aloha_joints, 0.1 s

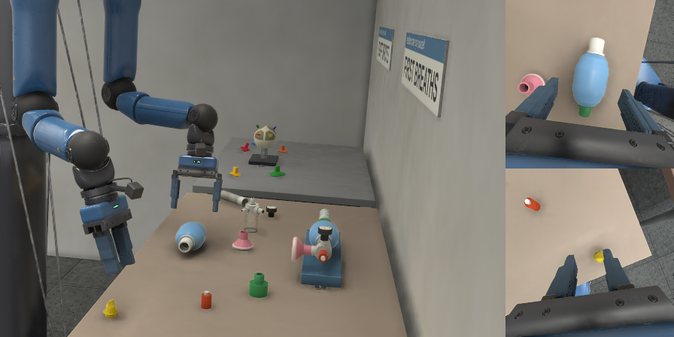R joints 40 -9 100 11 -76 143, 382 -415 106, 33 -3 -94, -8 -100 0, 42. L joints -22 -9 101 16 -81 121, 368 31 107, 6 -33 -94, -99 -17 -1, 94. Torso joints 845. Base. Camera 954 -1593 589, -26 94 -21, 96 27 6
[-0.389, -0.162, 1.763, 0.285, -1.420, 2.112, 1.00, 0.701, -0.154, 1.753, 0.197, -1.325, 2.502, 0.45, 0.845, 0.000, 0.000, 0.000]

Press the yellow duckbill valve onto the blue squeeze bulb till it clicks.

[-0.406, -0.158, 1.705, 0.290, -1.364, 2.111, 1.00, 0.758, -0.156, 1.663, 0.224, -1.233, 2.430, 0.45, 0.845, 0.000, 0.000, 0.000]
